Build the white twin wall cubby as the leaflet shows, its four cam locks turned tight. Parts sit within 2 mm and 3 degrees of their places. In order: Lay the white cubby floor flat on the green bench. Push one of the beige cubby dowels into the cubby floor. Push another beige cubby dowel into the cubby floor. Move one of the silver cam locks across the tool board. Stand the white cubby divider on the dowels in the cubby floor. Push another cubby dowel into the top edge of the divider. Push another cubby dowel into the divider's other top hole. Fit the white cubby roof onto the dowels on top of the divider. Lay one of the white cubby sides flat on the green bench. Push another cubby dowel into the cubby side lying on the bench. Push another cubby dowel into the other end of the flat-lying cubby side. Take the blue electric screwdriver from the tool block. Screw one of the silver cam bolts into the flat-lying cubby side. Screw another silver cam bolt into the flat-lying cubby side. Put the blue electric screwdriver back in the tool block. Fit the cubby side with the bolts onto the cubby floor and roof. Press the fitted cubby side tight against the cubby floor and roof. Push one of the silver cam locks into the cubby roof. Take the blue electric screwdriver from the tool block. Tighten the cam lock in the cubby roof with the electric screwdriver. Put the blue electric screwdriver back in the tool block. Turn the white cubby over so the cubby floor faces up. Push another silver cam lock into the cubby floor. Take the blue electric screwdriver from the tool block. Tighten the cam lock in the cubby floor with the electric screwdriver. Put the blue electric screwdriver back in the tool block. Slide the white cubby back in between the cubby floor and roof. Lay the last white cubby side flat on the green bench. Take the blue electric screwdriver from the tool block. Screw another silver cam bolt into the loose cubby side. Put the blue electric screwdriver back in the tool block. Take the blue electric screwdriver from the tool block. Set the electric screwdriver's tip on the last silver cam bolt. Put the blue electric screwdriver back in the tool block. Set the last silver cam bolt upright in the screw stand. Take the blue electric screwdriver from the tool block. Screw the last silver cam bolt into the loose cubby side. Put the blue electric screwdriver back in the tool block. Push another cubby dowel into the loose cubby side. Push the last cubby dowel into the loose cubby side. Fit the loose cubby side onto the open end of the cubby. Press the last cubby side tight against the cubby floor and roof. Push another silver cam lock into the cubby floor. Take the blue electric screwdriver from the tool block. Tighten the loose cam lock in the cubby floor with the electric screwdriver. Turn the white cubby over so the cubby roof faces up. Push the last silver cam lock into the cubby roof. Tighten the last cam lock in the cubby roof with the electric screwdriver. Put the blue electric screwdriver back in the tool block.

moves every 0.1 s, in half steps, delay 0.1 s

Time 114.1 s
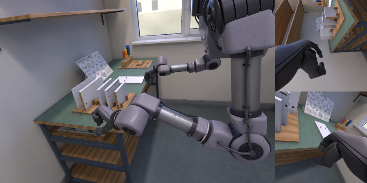C528 R509629524487599507443487581033t515523624i523571625m505571625r487571622l467572609e607581475 L446597360418557500514521403006t516469608i522438610m505457574r489460566l473462559e565587321

B481550499
B483546499
B484542500
B485537500
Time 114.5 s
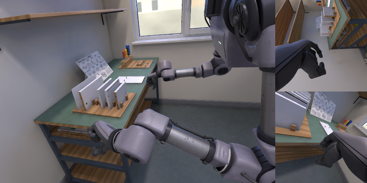C528 R511629503487599507443487581033t515523624i523571625m505571625r487571622l467572609e610581454 L449597338418557500514521403006t516469608i522438610m505457574r489460566l473462559e568587300

B487533500
B489529500
B491524500
R499498502 B492519500
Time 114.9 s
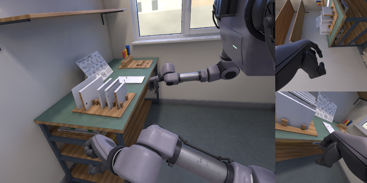C528 R513629489487599507443487581033t515523624i523571625m505571625r487571622l467572609e611581440 L450597325418557501514521403006t516469608i522438610m505457574r489460566l473462559e569587286

B494515500
B496510500
hold
hold
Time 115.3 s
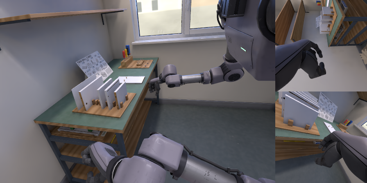C528 R514629484487599507443487581033t515523624i523571625m505571625r487571622l467572609e612581435 L451597320418557501514521403006t516469608i522438610m505457574r489460566l473462559e570587281

hold
hold
hold
hold
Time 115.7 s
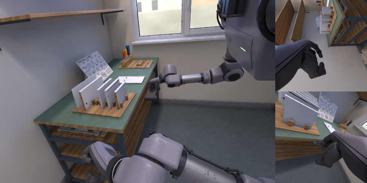C528 R514629485487599507443487581033t515523624i523571625m505571625r487571622l467572609e612581436 L451597320418557501514521403006t516469608i522438610m505457574r489460566l473462559e570587282

hold
R494462500501498498500
R484428498503496497500
R461426499508490492500
R441452497512484486500
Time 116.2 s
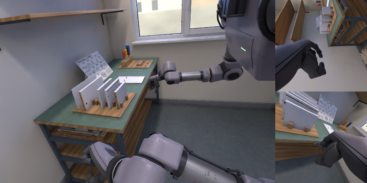C528 R511619485489599509441486579033t515523624i523571625m505571625r487571622l467572609e609580438 L451597320418557501514521403006t516469608i522438610m505457574r489460566l473462559e570587282

R422468494514480482500
R417478492517478481500
R414482493517476479500
R412484492518476477500
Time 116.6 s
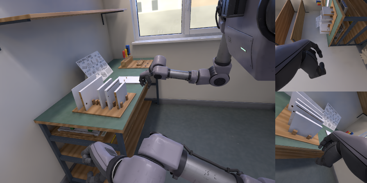C528 R496613484500598519428487568033t515523624i523571625m505571625r487571622l467572609e585586430 L451597320418557500514521403006t516469608i522438610m505457574r489460566l473462559e570588282

R412482494519476480500
R412484492519476480500
R414484493517476479500
R412484492517474479500
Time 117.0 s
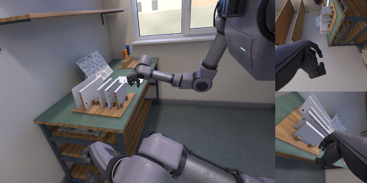C528 R477609482511594532415491552033t515523624i523571625m505571625r487571622l467572609e562584423 L451597320418557500514521403006t516469608i522438610m505457574r489460566l473462559e570588282

R412484494519474480500
R416486493518476482500
R421486491516478483500
R433488494513480484500
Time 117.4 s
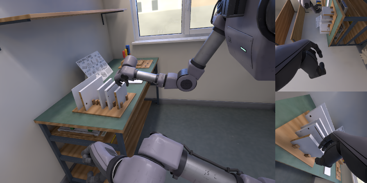C528 R459606481517587547406499535033t515523624i523571625m505571625r487571622l467572609e544577419 L451597320418557500514521403006t516469608i522438610m505457574r489460566l473462559e570588282

R452492495511486489500
R475494498507492494500
R490498498
hold
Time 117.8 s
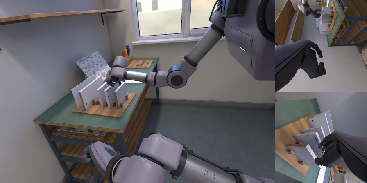C528 R450604481519582554404504527033t515523624i523571625m505571625r487571622l467572609e537573418 L451597320418557501514521403006t516469608i522438610m505457574r489460566l473462559e570587282

hold
hold
hold
R499530502
R499560502
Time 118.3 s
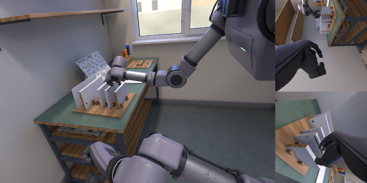C528 R450604481518582554404504527033t515523624i523571625m505571625r487571622l467572609e537573419 L451597320418557501514521403006t516469608i522438610m505457574r489460566l473462559e570587282

R500566500
R500556500
R500552500
R500550500
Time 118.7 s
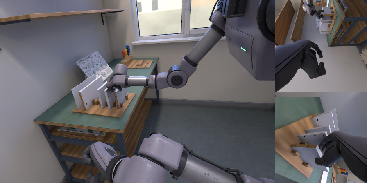C528 R450617481519582555404504527032t515523624i523571625m505569625r487571622l467572609e538574419 L451597320418557501514521403006t516469608i522438610m505457574r489460566l473462559e570587282

R500534500
hold
Rm500502501
hold
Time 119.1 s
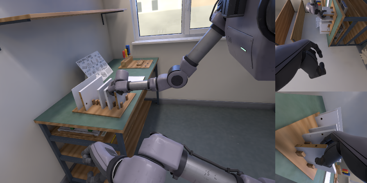C528 R450623481518582554404504527033t515523624i523571625m505570626r487571622l467572609e538574419 L451597320418557501514521403006t516469608i522438610m505457574r489460566l473462559e570587282

Rt500502500i500498500m500499500r500498500l500498500
Rt500505500i500495500m500495500r500495500l501495500
Rm500494500
Rt500504500i500495500m500495500r500495500l501495500
Rt500504500i500495500m500494500r500495500l501495500
Rt500504500i500495500m500494500r500495500l501495500
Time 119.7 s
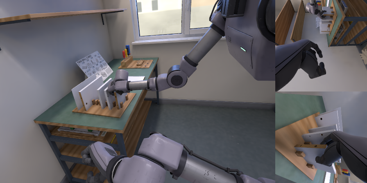C528 R450623481519582554404504527022t515528624i522565625m505564625r488565622l468566609e538574419 L451597320418557501514521403006t516469608i522438610m505457574r489460566l473462559e570587282

Rt500504500i500495500m500495500r500495500l501495500
Rt500504500i500495500m500494500r500495500l501495500
Rt500502500i500495500m500499500r500495500l501495500
Rt500501500i500498500m500498499r500495500l501495500
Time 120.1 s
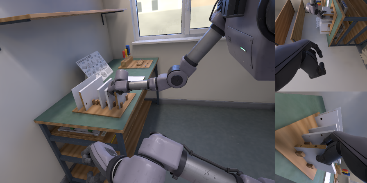C528 R450623481519582554404504527013t515531625i522560626m505558626r488559622l469560609e538574419 L451597320418557501514521403006t516469608i522438610m505457574r489460566l473462559e570587282

Rt501516495i499493497m500495497r500495500l501495500
Rt503530487i499485493m500491495r500496498
Rt505540479i498480490m500489494r500494497
Rt505538480m500489495r500494497
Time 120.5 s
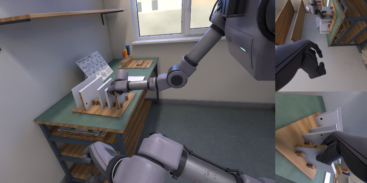C528 R450623481519582554404504527010t515533624i521558625m505558625r488556622l470555609e538574419 L451597320418557501514521403006t516469608i522438610m505457574r489460566l473462559e570587282

Rm500488495r500495498l500497499
Rt505537481
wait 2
R500488500
R500476500
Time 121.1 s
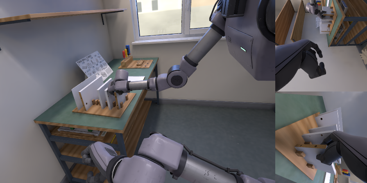C528 R450622481519582554404504526010t515533624i521558625m505558625r488556622l470554609e538574419 L451597320418557501514521403006t516469608i522438610m505457574r489460566l473462559e570588282

R498462499
R498452499
R497448501
R499448502
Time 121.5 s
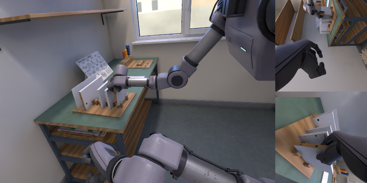C528 R450613481518582554404504526010t515533624i521558625m505558626r488556622l471553609e538574419 L451597320418557501514521403006t516469608i522438610m505457574r489460566l473462559e570587282

R500462500
R500478500
R498490499
Ri498479491r500494497l499500500
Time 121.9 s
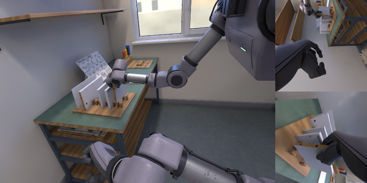C528 R450608481518582554404504527010t515534624i521559625m505558626r488556622l471553609e537573419 L451597320418557501514521403006t516469608i522438610m505457574r489460566l473462559e570587282

R500498500
hold
hold
hold
R502464501497500501500
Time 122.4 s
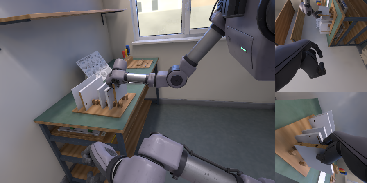C528 R450608481519582554404504527010t515534624i522559625m505558626r488556621l471553609e538573419 L451597320418557501514521403006t516469608i522438610m505457574r489460566l473462559e570587282

R508434501495500502500
R516442502485498505500
R525468502475498507500
R532486500470498509500
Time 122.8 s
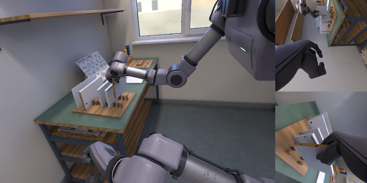C528 R452598481516587547403504526010t516534624i522559625m505558626r488556621l471553609e539574422 L451597320418557501514521403006t516469608i522438610m505457574r489460566l473462559e570587281

R532490500469498511500
R532494500468498510500
R532496500468498510500
R534498501468498510500
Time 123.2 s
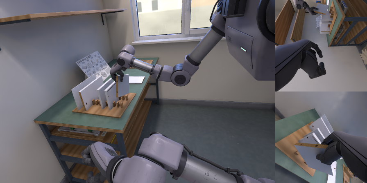C528 R459597480508596526403502523010t516534624i522559625m505558626r488556621l471553609e548576432 L451597320418557501514521403006t516469608i522438610m505457574r489460566l473462559e570587281

R536500502466498510500
R535502504466498510500
R533502503465498511500
R534504501465496511500
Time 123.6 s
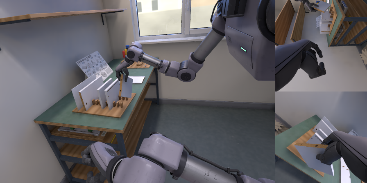C528 R466597479500600501402500521010t516534624i522559625m505558626r488556621l471553609e561576445 L451597320418557501514521403006t516469608i522438610m505457574r489460566l473462559e570587281

R536504502463496511500t504536482m500487494r500496498l500499500
R536504502463498511500
R536504502463498511500
R536506502465498511500
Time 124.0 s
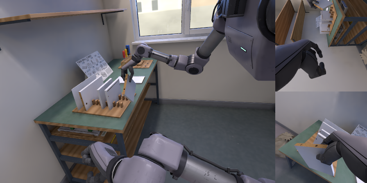C528 R473598478493597475402498519010t516534624i522559625m505557626r488556621l471553609e576571458 L451597320418557501514521403006t516469608i522438610m505457574r489460566l473462559e570587281

R535506504464498513500
R535506504462498513500
R537508505463498511500
R536508502465500511500
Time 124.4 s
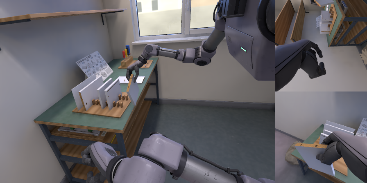C528 R481599477487586451402495517010t516534624i522559625m505557626r488556621l471553609e589563468 L451597320418557501514521403006t516469608i522438610m505457574r489460566l473462559e570587281

R536508502463500511500
R534508501463498511500
R532506502468498510500
R518502503480500507500m500488493r500497499l500499500
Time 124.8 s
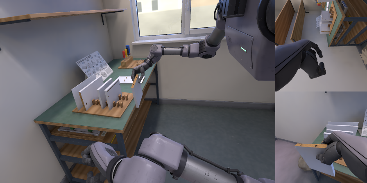C528 R488601476481569430402491518010t516534624i522559625m505557626r488556621l471553609e595557473 L451597320418557501514521403006t516469608i522438610m505457574r489460566l473462559e570587281

R507500503
R500498500497500501500
hold
hold
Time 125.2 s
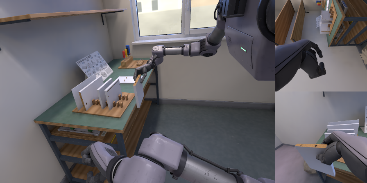C528 R490601476480564426402490518010t516534624i522559625m505557625r488556621l471553609e595556474 L451597320418557501514521403006t516469608i522438610m505457574r489460566l473462559e570587282

hold
B502496500
B505490500
B509483500
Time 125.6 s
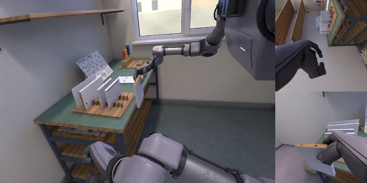C528 R490601477480564426402490518010t516534624i522559625m505557625r488556621l471553609e595557475 L451597322418557501514521403006t516469608i522438610m505457574r489460566l473462559e569587283

B513476501
B517470501
B520463501
B523458500
